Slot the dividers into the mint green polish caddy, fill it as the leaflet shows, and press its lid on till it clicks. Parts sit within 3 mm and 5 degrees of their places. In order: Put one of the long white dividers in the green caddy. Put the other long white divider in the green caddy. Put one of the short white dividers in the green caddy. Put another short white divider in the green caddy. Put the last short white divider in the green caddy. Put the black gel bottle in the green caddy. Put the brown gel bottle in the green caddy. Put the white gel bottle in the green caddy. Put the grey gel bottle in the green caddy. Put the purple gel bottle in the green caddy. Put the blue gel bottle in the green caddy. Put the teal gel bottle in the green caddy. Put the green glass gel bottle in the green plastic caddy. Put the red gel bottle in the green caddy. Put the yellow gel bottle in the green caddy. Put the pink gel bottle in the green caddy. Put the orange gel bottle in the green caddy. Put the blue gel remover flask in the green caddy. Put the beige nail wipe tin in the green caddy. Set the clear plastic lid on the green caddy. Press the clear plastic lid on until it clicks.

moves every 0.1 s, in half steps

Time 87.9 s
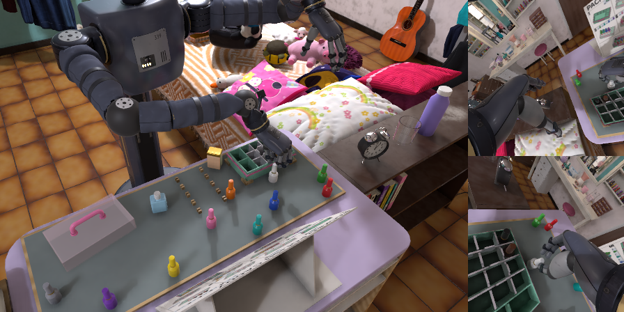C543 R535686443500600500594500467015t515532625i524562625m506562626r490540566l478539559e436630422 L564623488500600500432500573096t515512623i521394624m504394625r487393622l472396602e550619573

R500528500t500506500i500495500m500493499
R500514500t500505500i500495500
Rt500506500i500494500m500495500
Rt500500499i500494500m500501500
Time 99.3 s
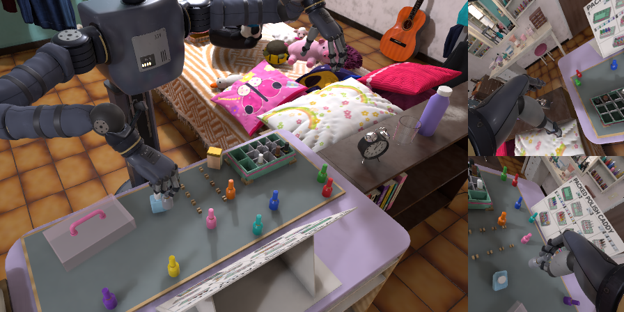C543 R460664395501600500594499467006t515536624i524558626m506557625r490543556l478542551e359624408 L564623488500600500432500573096t515512623i521394624m504394625r487393622l472396602e550618573

R579500568
R579498568
R579498568
R579500568499500499500
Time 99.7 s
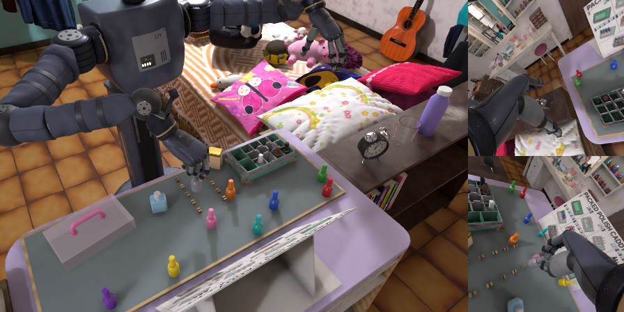C543 R480664412501600500594499467006t515536624i524558626m506557625r490543556l478542551e377625404 L564623488500600500432500573096t515512623i521394624m504394625r487393622l472396602e550618573

R579500568
R579500571
R579498571e593424511 Le500500500
R577498570e594418518
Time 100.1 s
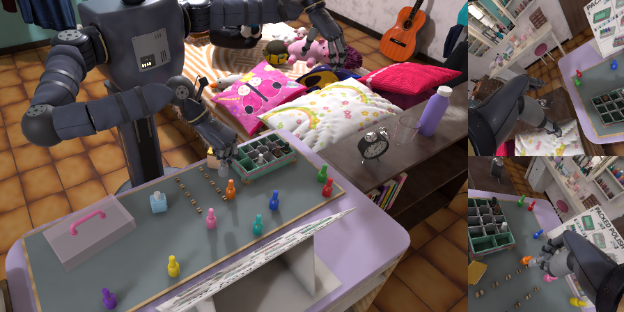C543 R497665428501600500595499468006t515536624i524558626m506557625r490543556l478542551e399620405 L564623488500600500432500573096t515512623i521394624m504394625r487393622l472396602e550618573

R577496567e592468524
R579500571501500499500e596498530
R578498565e590496535
R577500567e587498541
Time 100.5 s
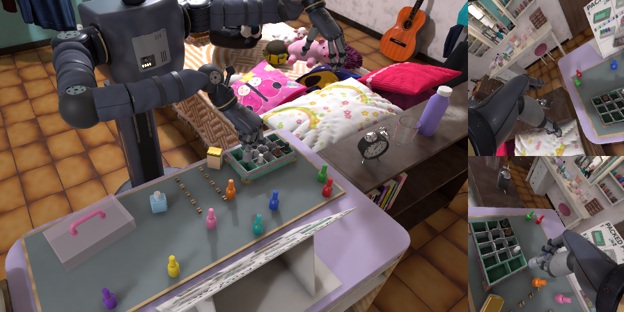C543 R515665443501600500594499467006t515536624i524558626m506557625r490543556l478542551e419615412 L564623488500600500432500573096t515512623i521394624m504394625r487393622l472396602e550619573

R577506570e585500547
R573514566
R553528548
R531538528500500497500
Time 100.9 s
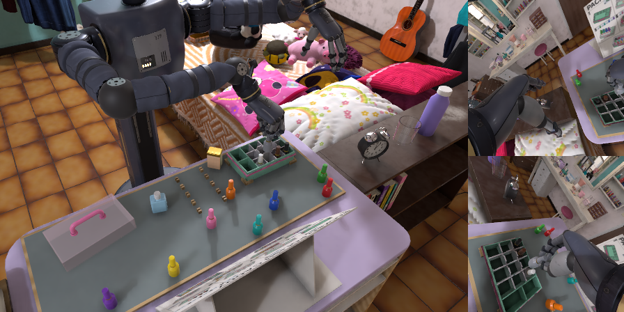C543 R530668456501600500594499467006t515536624i524558626m506557625r490543556l478542551e436617422 L564623488500600500432500573096t515512623i521394624m504394625r487393622l472396602e550619573

R512528511500500497500
Rt502509498i498493498m500497499
hold
hold
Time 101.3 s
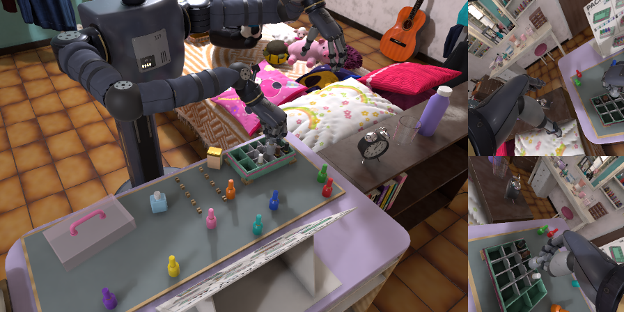C543 R531671457502600499594498467007t515536625i524557626m506557625r490543556l478542551e438619423 L564623488500600500432500573096t515512623i521394624m504394625r487393622l472396602e550619573

hold
hold
hold
hold
hold
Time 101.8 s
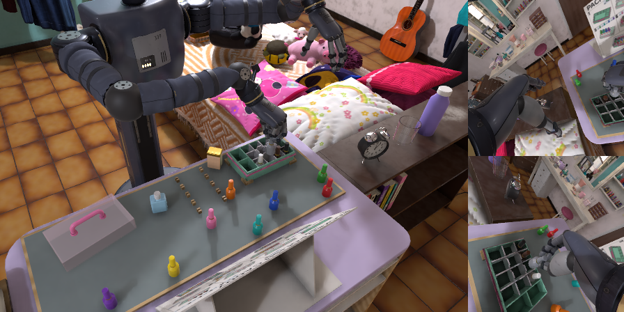C543 R531671457502600499594498467007t515536625i524558626m506557625r490543556l478542551e438619423 L564623488500600500432500573096t515512623i521394624m504394625r487393622l472396602e550619573

R497508500
R496518499501500501500
R497532497
R499544499
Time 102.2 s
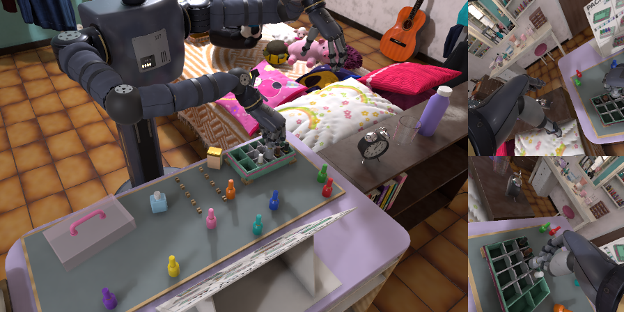C543 R531677457502600500594499467007t515536625i524558626m506557625r490543556l478542551e438622423 L564623488500600500432500573096t515512623i521394624m504394625r487393622l472396602e550619573

R499552501
R500550500
R500540500e503514503
R500526500e503506503
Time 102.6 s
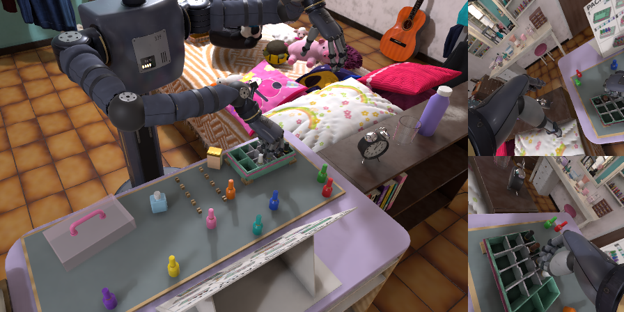C543 R531687457501600500594499467007t515536625i524558626m506557625r490543556l478542551e438627423 L564623488500600500432500573096t515512623i521394624m504394625r487393622l472396602e550619573

R500510500
hold
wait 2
Rt502507498i499495498m500498499
R500498500t501502499i500498499m500499499
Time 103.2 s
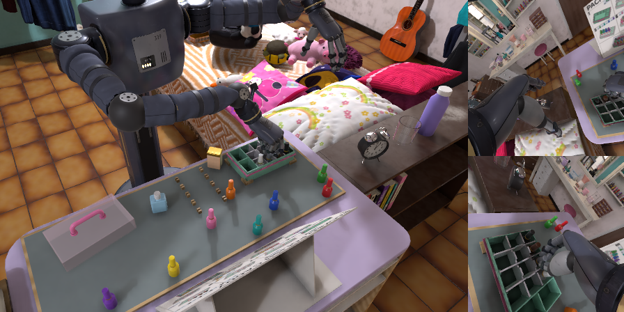C543 R531687457502600500594498467007t515536625i524557626m506557625r490543556l478542551e438628423 L564623488500600500432500573096t515512623i521394624m504394625r487393622l472396602e550619573

Rt500499500i500501500m500501500
Rt500498500i500502500m500502500
Rt500497500i499503500m500504500
R500496500t500496500i500504500m500505500
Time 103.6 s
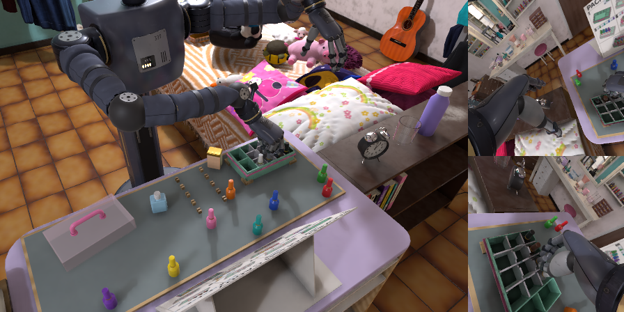C543 R531687457502600500594499467011t515534625i524560626m506560625r490543556l478542551e438627423 L564623488500600500432500573096t515512623i521394624m504394625r487393622l472396602e550619573

R499478501t500492500i500508500m500508500r500498504l501498502
R496458496t500494500i500506500m500505500l500499503
R476456470r500498507l501498506
R453466447r500500504l500499504
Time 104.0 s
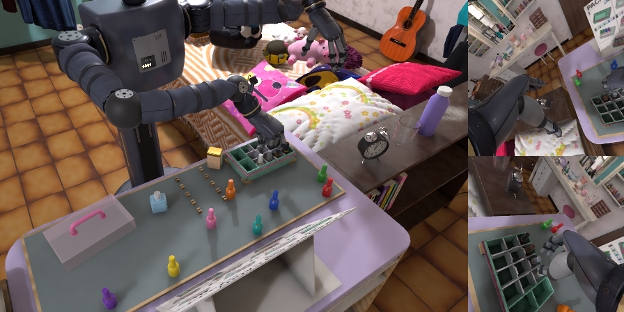C543 R529680455502600500594498467025t515527625i524567626m506566625r490541560l478540554e435624421 L564623488500600500432500573096t515512623i521394624m504394625r487393622l472396602e550619573

R440482429r500500502e431482451
R435492423i500499500r500500502l500500502
R434496421t500501500
R434500424r500500502
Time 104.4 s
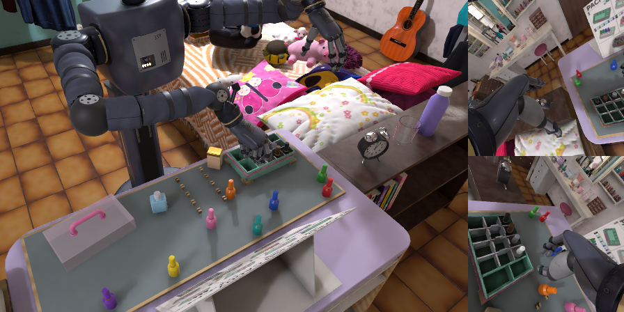C543 R515677439502600500594498467025t515527625i524566626m506566625r490541564l478539558e418622411 L564623488500600500432500573096t515512623i521394624m504394625r487393622l472396602e550619573

R435500423r500500502l501500501
R434500421e416494473
R434500421r500499501l500500501
R434500421500500503500
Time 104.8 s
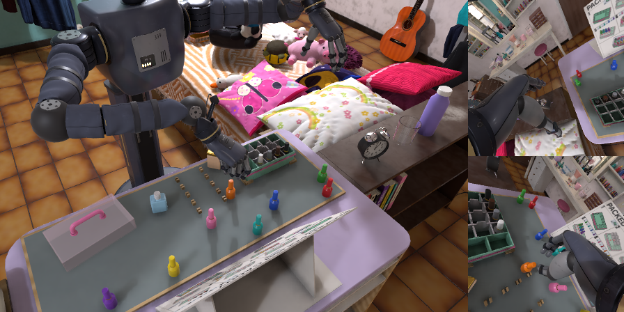C543 R501677421502600500594498467024t515528625i524566626m506566625r490541566l479539559e400622405 L564623488500600500432500573096t515512623i521394624m504394625r487393622l472396602e550618574

R434500421
R435498423
R434500421e426496498
R434500421e429496501
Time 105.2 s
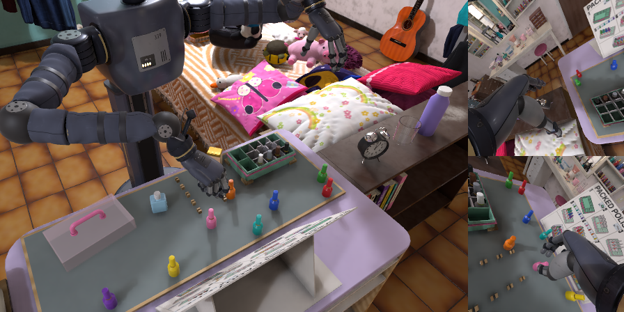C543 R486677404501600500594499467024t515528625i524566626m506566625r490540566l478539559e383622404 L564623488500600500432500573096t515512623i521394624m504394625r487393622l472396602e549618574

R434500421e435498503
R435502423
R435500423
R434500421
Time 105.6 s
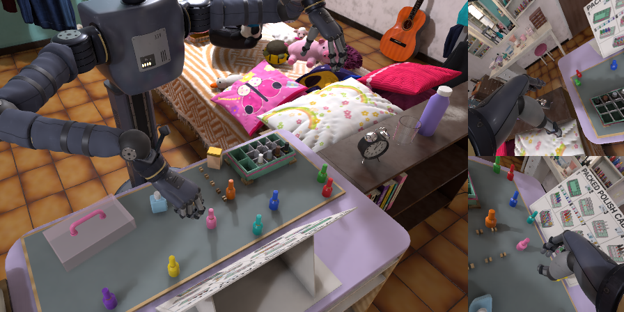C543 R472678387501600500594499467024t515528625i524566626m506566625r490540566l478539559e369622406 L564623488500600500432500573096t515512623i521394624m504394625r487393622l472396602e549618574

R434498421
R434498421
R434500421
R435500423e475500507
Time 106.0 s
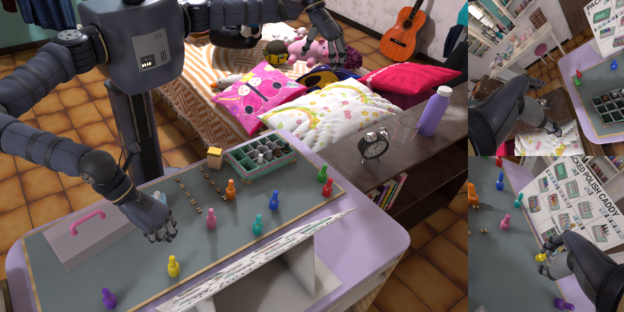C543 R457677370501600500594499467024t515528625i524566626m506566625r490540566l478539559e361624408 L564623488500600500432500573096t515512623i521394624m504394625r487393622l472396602e549618574

R435500423e486500504
R434500421499500501500e489502503
R432502423e497504500
R435504425e506508497
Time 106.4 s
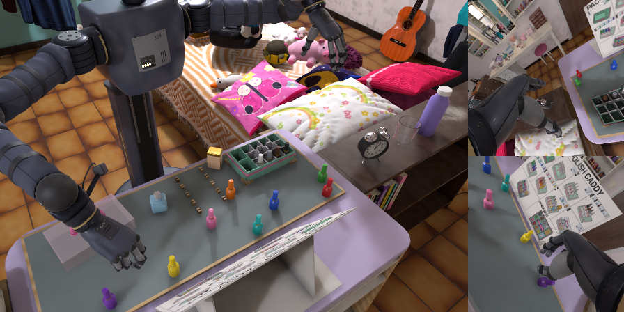C543 R442678353500600500594500467024t515528625i524566626m506566625r490540566l478539559e358624409 L564623488500600500432500573096t515512623i521394624m504394625r487393622l472396602e550619573

R444508434e508506497
R455512446
R474508469
hold
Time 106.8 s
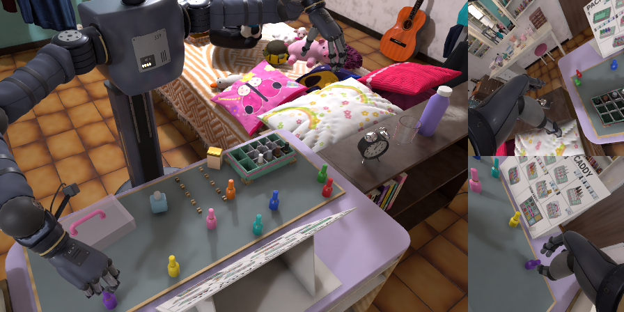C543 R433679341501600500594500467024t515528625i524566626m506566625r490540566l478539559e360625408 L564623488500600500432500573096t515512623i521394624m504394625r487393622l472396602e550619573

hold
hold
hold
hold
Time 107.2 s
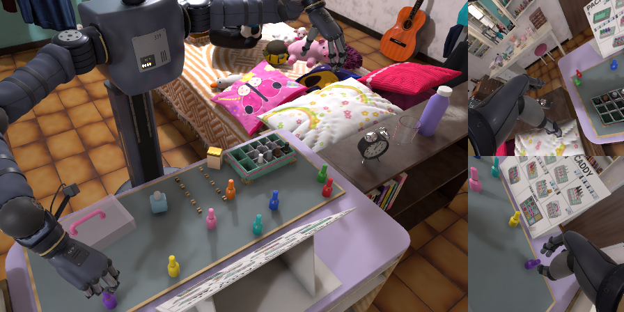C543 R433679341500600500594500467024t515528625i524566626m506566625r490540566l478539559e360625408 L564623488500600500432500573096t515512623i521394624m504394625r487393622l472396602e550618573

R501526499t500507500i500494500m500495500
R503548497
R503544497t500507499i500493499m500495500
R501528499t500507499i500493499m500495500
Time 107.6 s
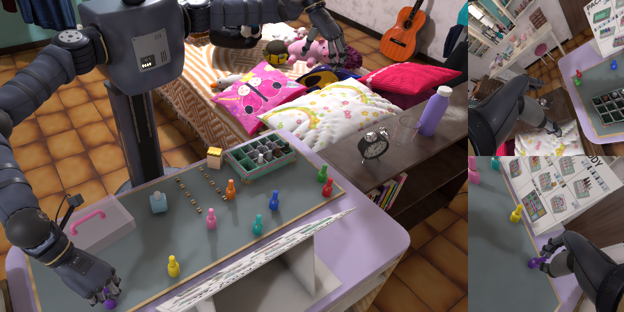C543 R433687341500600500594500467011t515535625i524559625m506561625r490540566l478539559e361628408 L564623488500600500432500573096t515512623i521394624m504394625r487393622l472396602e550618573

R500514500500500500500i500494500m500495500
Rt500499500i500497500m500497500
Rt501504498i499500499
Rt501509497i499499498m500497498r500500497l501500498
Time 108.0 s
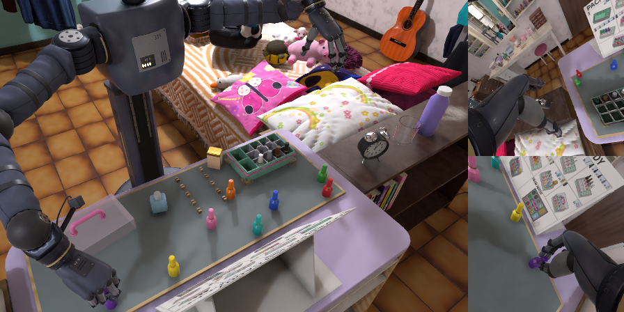C543 R433688341500600500594500467008t515535624i524557625m506559626r490540566l478539559e362629408 L564623488500600500432500573096t515512623i521394624m504394625r487393622l472396602e550618573

Rt501510497m500498498
Ri500496499m500497498r500500497l501501497
Rm500496498r500500497
R500498500l500500498
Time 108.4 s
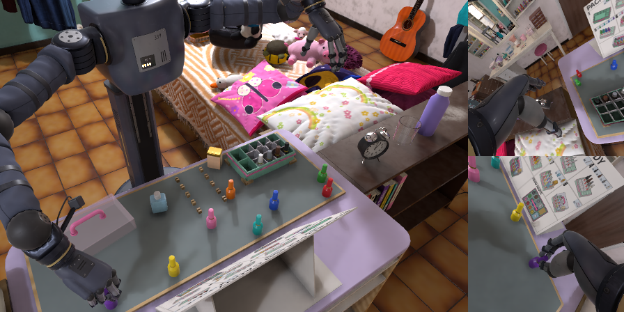C543 R433689341500600500594500467007t515537624i524557625m507560625r490540562l479540556e362629408 L564623488500600500432500573096t515512623i521394624m504394625r487393622l472396602e550618573

R500486500r500500497l500500498
R501468501
R505446507500498500500r500501497l500501498
R511432515
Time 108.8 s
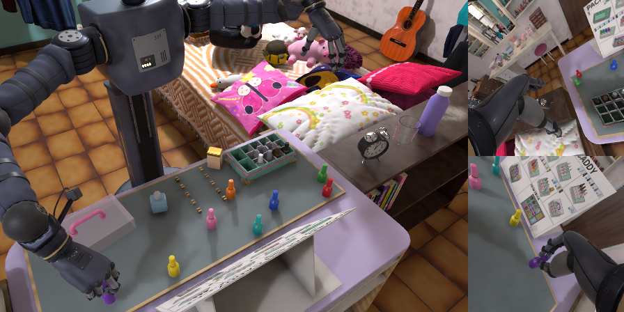C543 R434682341500600500595500468007t515537624i524557625m507560625r490540559l479540554e361627408 L564623488500600500432500573096t515512623i521394624m504394625r487393622l472396602e550618573

R525430536500496500500r500501498l500501498
R540440557500496500500e485472502
R550456570500496500500r500501498l500501498e489478506
R555472576500494500500e494486503
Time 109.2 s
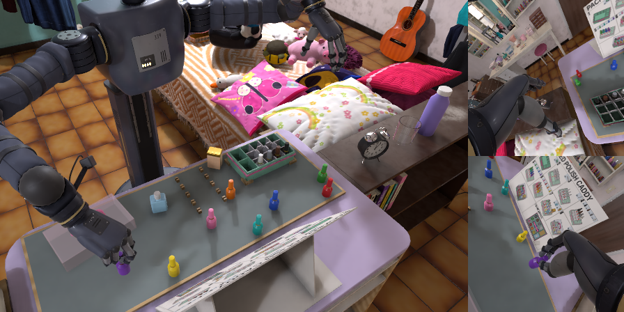C543 R443669354500600499596500471007t515537624i524557625m507560625r490541557l478542552e358622409 L564623488500600500432500573096t515512623i521394624m504394625r487393622l472396602e550618573

R557484581e500488500
R558490582501496499500r499502499
R558496582501494499500
R558498582501494499500
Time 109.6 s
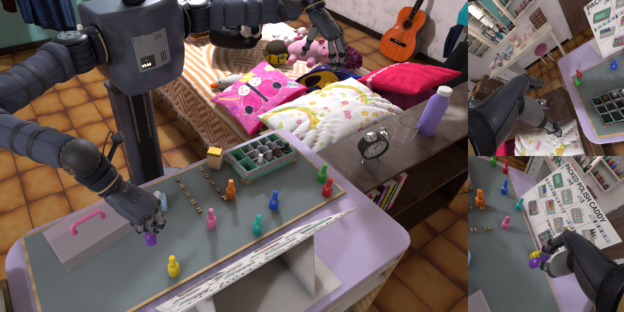C543 R456667372500600500597499475007t515537624i524557625m507560625r490543556l478542551e358620408 L564623488500600500432500573096t515512623i521394624m504394625r487393622l472396602e550619573

R558500582500494500500
R560500583500494500500
R559500580501496499500e535488491
R559498580501496499500
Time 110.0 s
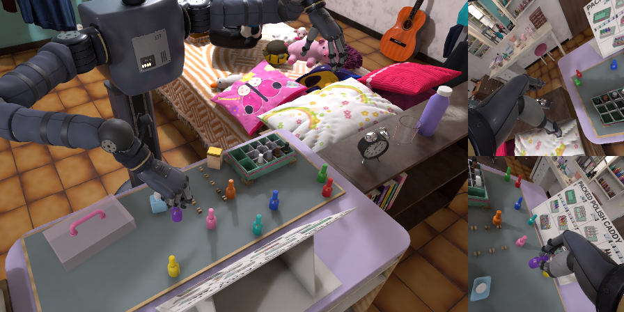C543 R469667390501600500598499478007t515537624i524557625m507560625r490543556l478542551e365619407 L564623488500600500432500573096t515512623i521394624m504394625r487393622l472396602e550619573

R558498582500494500500
R558500582500494500500
R558500582501496499500
R558500582501496499500
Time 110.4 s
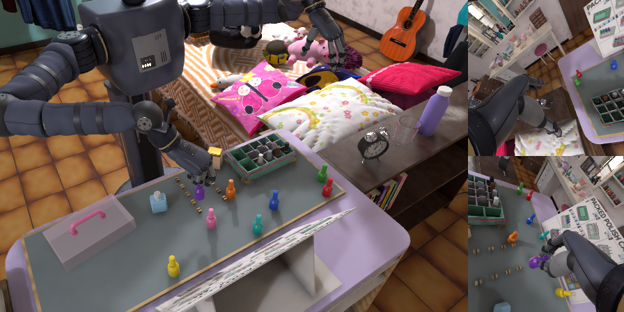C543 R482667408501600500598499482007t515537624i524557625m507560625r490543556l478542551e375618405 L564623488500600500432500573096t515512623i521394624m504394625r487393622l472396602e550619573

R558500582499496499500e568490496
R558500582499494499500e571490499
R558498582e571492502
R557500581501496499500e577492507
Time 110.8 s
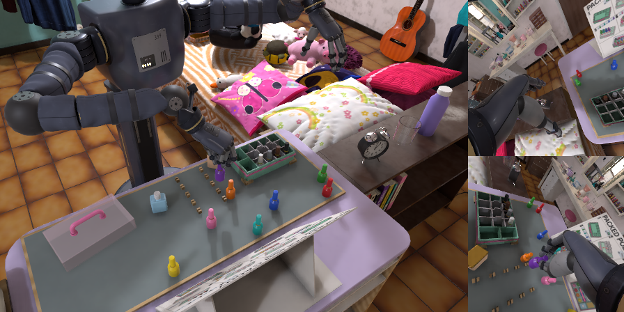C543 R495667426502600500599498485007t515537624i524557625m507560625r490543556l478542551e391616404 L564623488500600500432500573096t515512623i521394624m504394625r487393622l472396602e550618573

R557500581500494500500e577494510
R558498582500494500500e583500516
R558498582501496499500e582500520
R557500581500496497500e584496527
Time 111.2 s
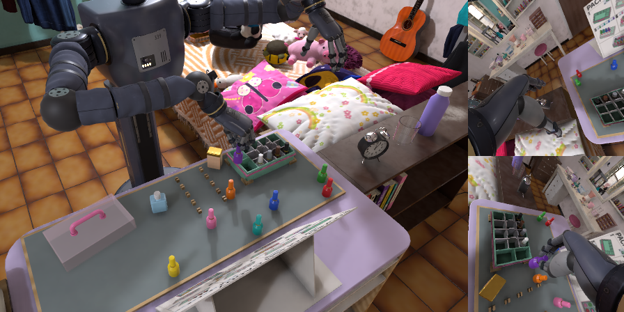C543 R507667444502600500599498489007t515537624i524557625m507560625r490543556l478542551e408615408 L564623488500600500432500573096t515512623i521394624m504394625r487393622l472396602e550618573

R557504581499494499500e581498530
R555508576e580504534
R543516560501496499500e558508528
R528526541
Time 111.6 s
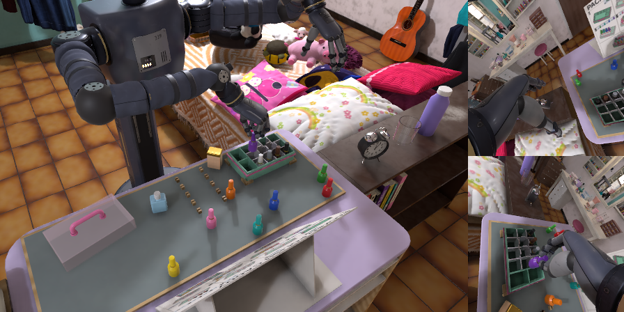C543 R518670459502600500600498492007t515537624i524557625m507560625r490543556l478542551e424616414 L564623488500600500432500573096t515512623i521394624m504394625r487393622l472396602e550619573

R514518518
hold
hold
hold
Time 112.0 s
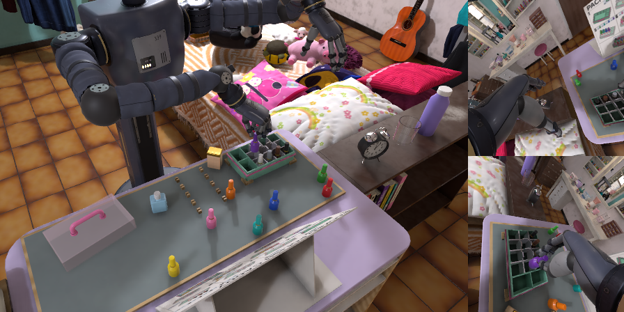C543 R519671460502600500600498492007t515537624i524557625m507560625r490543556l478542551e427617415 L564623488500600500432500573096t515512623i521394624m504394625r487393622l472396602e550619573

R499500501
hold
hold
hold
R496506502499500499500
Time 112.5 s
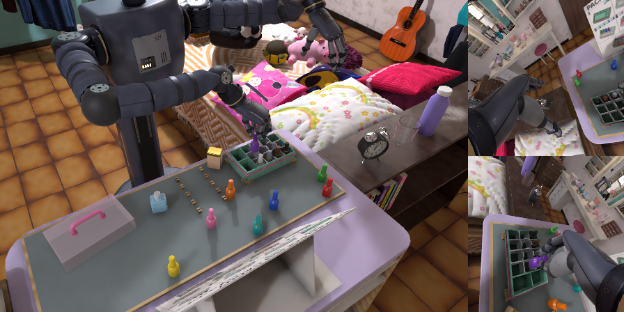C543 R519672460502600500600498492007t515537624i524557625m507560625r490543556l478542551e427617415 L564623488500600500432500573096t515512623i521394624m504394625r487393622l472396602e550619573

R493516502497498497500
R496532502
R499546499
R500552500
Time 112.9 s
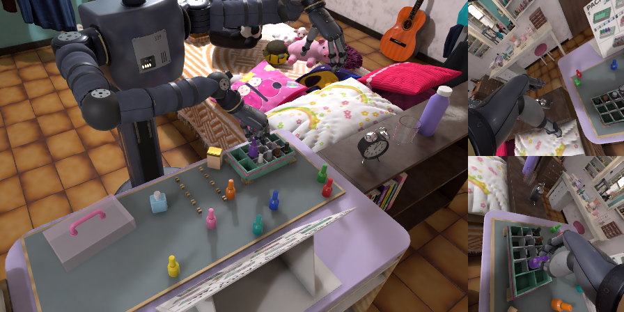C543 R518678460504600499600496493007t515537624i524557625m507560625r490543556l478542551e427621415 L564623488500600500432500573096t515512623i521394624m504394625r487393622l472396602e550619573

R500550500
R499540501
R499526501
R500512500
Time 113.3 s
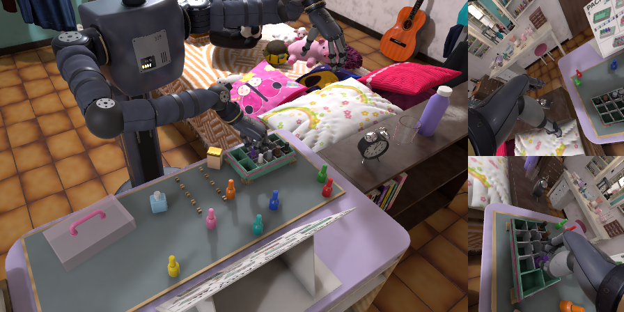C543 R518687460503600499600497493007t515537624i524557625m507560625r490543556l478542551e427627415 L564623488500600500432500573096t515512623i521394624m504394625r487393622l472396602e550619573

hold
hold
Rt500505499i499497499m500497499
R500498500t500502500i500499500m500499500
Rt500499500i500501500m500501500
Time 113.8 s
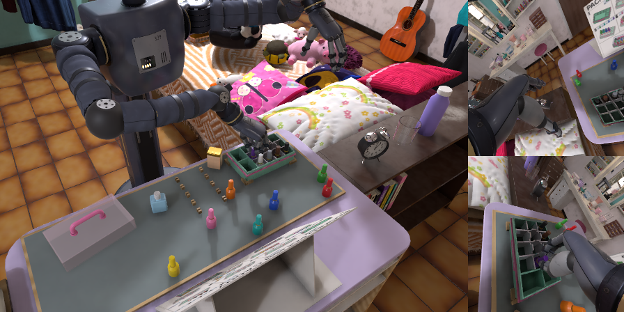C543 R518687460504600499600496493007t515536624i524557625m507560625r490543556l478542551e427627415 L564623488500600500432500573096t515512623i521394624m504394625r487393622l472396602e550619573

Rt500498500i500502500m500502500
Rt500497500i500504500m500503500
R500496500t500496500i500505500m500504500
R500480500t500494500i500507500m500505500r500498504l501498503e499482499
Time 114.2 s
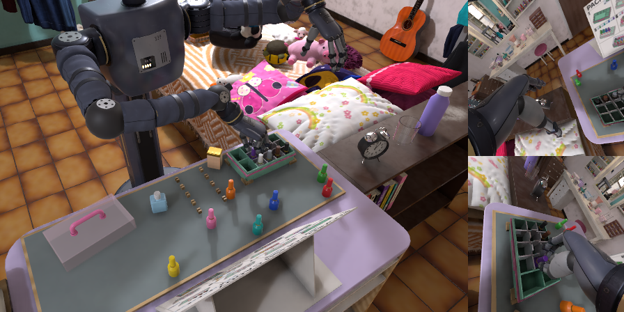C543 R518686460503600499600497493016t515532624i524562625m507564625r490543556l478542551e427627415 L564623488500600500432500573096t515512623i521394624m504394625r487393622l472396602e550619573

R501462496t500495500l500499503e497470497
R508456473t500496500r500498507l500499504
R517464445r500500504l500499502
R526476421500502503500r500500503l501498504
